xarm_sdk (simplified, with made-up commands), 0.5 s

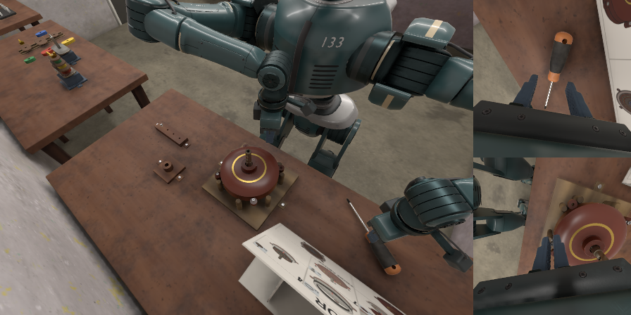R 263 8 145, 0 -1 -100, 87 49 0, 7. L 300 363 76, -10 6 -99, 81 -58 -12, 50. Base. Camera 604 220 623, -39 -41 -82, -64 77 -8
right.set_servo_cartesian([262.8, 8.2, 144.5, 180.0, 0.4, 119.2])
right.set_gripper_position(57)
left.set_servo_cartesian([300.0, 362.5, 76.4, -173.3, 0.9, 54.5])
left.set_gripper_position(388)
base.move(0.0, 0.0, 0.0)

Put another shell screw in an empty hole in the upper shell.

right.set_servo_cartesian([288.7, 76.4, 112.3, 179.7, 0.3, 134.9])
right.set_gripper_position(0)
left.set_servo_cartesian([300.0, 362.5, 76.1, -173.3, 0.9, 54.5])
base.move(-0.1, 0.0, 0.0)
